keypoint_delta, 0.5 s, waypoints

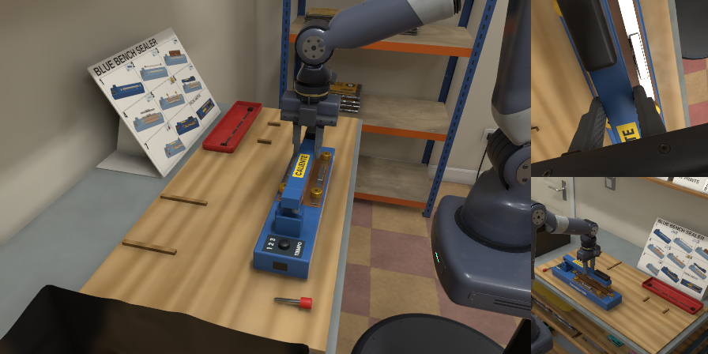R 95 408 738, 0 100 0, 97 0 -24, 32. Base. Camera 1408, 1 54 84, 100 -2 0

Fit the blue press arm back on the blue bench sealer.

R500529500510500497491500502 B500500500
